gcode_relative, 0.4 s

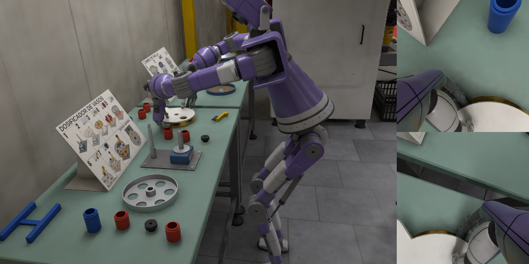R 505 -242 37, 22 68 -71, -22 -67 -71, 26, tips 15 26 124, 23 67 126, 6 67 125, -10 40 66. L 561 -67 38, -22 -67 -71, -21 -68 70, 26, tips 15 -27 124, 21 -67 126, 4 -68 125, -12 -68 122. Base. Camera 2 1421 713, 23 -87 -43, -97 -22 -8

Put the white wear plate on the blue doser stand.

T1 G91 G1 X0.0 Y0.0 Z0.0 A0.0 B0.0 C0.0 S12.5
T1 M100 (thumb) -0.1 6.0 -0.2
T1 M100 (index) 0.1 -9.4 0.5
T1 M100 (middle) 0.0 -8.1 0.3
T2 G91 G1 X0.0 Y0.0 Z0.0 A0.0 B0.0 C0.0 S13.2
T2 M100 (thumb) 0.1 -5.6 0.0
T2 M100 (index) 0.0 8.6 0.1
T2 M100 (middle) 0.0 7.5 0.0
T2 M100 (ring) 0.0 7.5 0.0
